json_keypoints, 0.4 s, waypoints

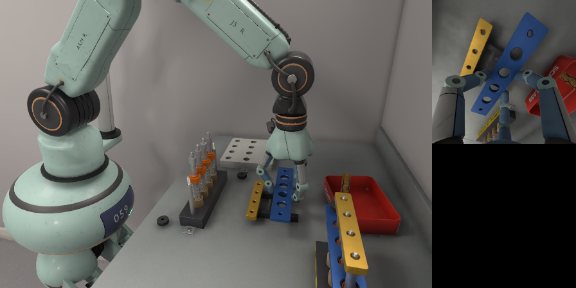R 504 0 55, 0 1 -100, 100 -1 0, 43, tips 0 -33 147, 23 15 147, -23 15 147. Base. Camera 511 -525 406, -27 87 -41, 96 26 -7
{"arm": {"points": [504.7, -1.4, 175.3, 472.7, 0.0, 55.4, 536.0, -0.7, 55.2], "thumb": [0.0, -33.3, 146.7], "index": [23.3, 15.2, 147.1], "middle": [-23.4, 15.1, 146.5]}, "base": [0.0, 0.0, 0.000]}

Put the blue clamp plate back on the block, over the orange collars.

{"arm": {"points": [383.4, 1.3, 274.8, 358.2, 3.1, 154.9, 407.0, 2.1, 154.6], "thumb": [0.0, -16.2, 141.0], "index": [24.2, 4.0, 145.5], "middle": [-23.2, 2.8, 144.1]}, "base": [0.0, 0.1, 0.000]}
